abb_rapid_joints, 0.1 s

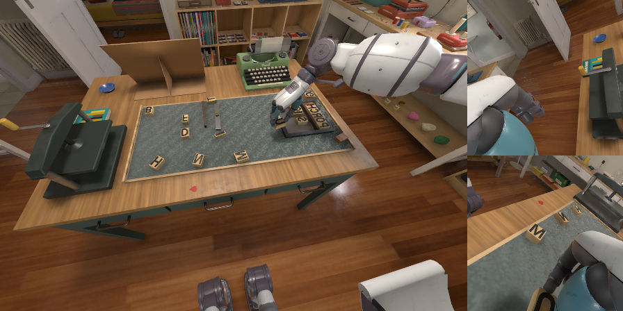R joints 111 66 -91 99 121 -69 -78, 646 -317 89, 0 1 -100, -19 98 0, 27, tips 21 25 153, 22 90 154, 9 56 79. L joints 146 115 -75 137 82 -99 44, 370 563 395, 0 0 -100, -88 -48 0, 119, tips 22 14 152, 30 -130 154, 6 -130 154. Torso joints 386. Base. Camera 220 -16 562, 53 -12 -84, -23 -97 0
T_ROB_R: MoveAbsJ [111.0,66.1,-91.2,98.6,121.3,-69.0,-78.2], vmax, fine, tool0;
T_ROB_R: g_MoveTo 27.4;
T_ROB_R: Set_thumb [21.4,25.0,152.8];
T_ROB_R: Set_index [21.9,90.2,154.5];
T_ROB_R: Set_middle [8.9,55.5,78.7];
T_ROB_L: MoveAbsJ [145.9,115.3,-74.5,136.8,82.3,-98.9,44.0], vmax, fine, tool0;
T_ROB_L: g_MoveTo 119.0;
T_ROB_L: Set_thumb [21.5,13.6,151.9];
T_ROB_L: Set_index [29.9,-129.6,153.6];
T_ROB_L: Set_middle [5.8,-130.2,154.5];
Set_torso [385.9];
Set_base [0.0,0.0,0.0];

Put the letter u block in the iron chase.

T_ROB_R: MoveAbsJ [109.2,71.2,-89.5,96.4,121.8,-68.9,-78.5], vmax, fine, tool0;
T_ROB_R: g_MoveTo 12.0;
T_ROB_R: Set_thumb [22.2,35.6,150.9];
T_ROB_R: Set_index [23.9,78.4,152.5];
T_ROB_R: Set_middle [8.9,54.7,79.3];
T_ROB_L: MoveAbsJ [145.9,115.3,-74.4,136.8,82.3,-99.0,44.0], vmax, fine, tool0;
Set_base [0.1,-0.1,0.0];
